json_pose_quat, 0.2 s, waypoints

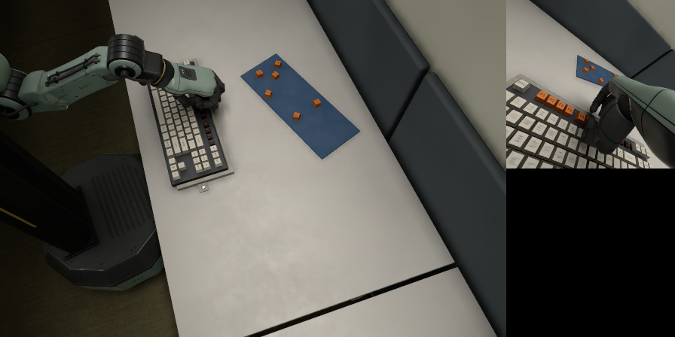R 483 -164 828, 0 0 -100, 97 -25 0, 6, tips 22 39 125, 24 75 131, 8 53 89, -13 48 79. Camera 370 -762 1620, 16 41 -90, 89 -46 -5
{"arm": {"position": [0.483, -0.164, 0.828], "rotation": [0.001, 0.791, 0.612, 0.000], "gripper": 0.006, "thumb": [0.022, 0.039, 0.125], "index": [0.024, 0.075, 0.131], "middle": [0.008, 0.053, 0.089], "ring": [-0.013, 0.048, 0.079]}}

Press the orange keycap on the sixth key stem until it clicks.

{"arm": {"position": [0.484, -0.165, 0.817], "rotation": [0.000, 0.791, 0.611, -0.001], "thumb": [0.023, 0.039, 0.130], "index": [0.024, 0.074, 0.131]}}
